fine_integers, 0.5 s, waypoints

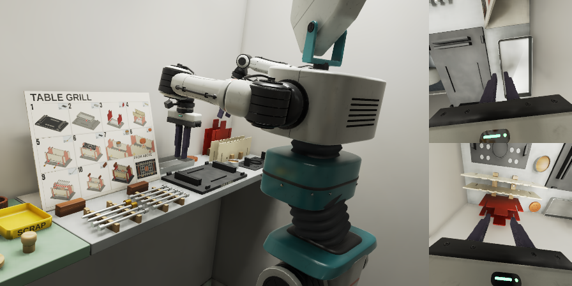R 670 -285 197, 27 5 -96, -19 98 0, 58. L 566 38 64, -1 0 -100, 97 22 -1, 20. Base. Camera -397 847 397, 68 -70 -21, -69 -71 12
66985,-28547,19664,-2811,28476,340,5800,56580,3825,6371,-19535,-24554,83,2020,0,0,0

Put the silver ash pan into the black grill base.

66964,-28533,19682,-2808,28481,348,5800,56979,3687,1683,-19887,-24369,50,2020,5,4,3
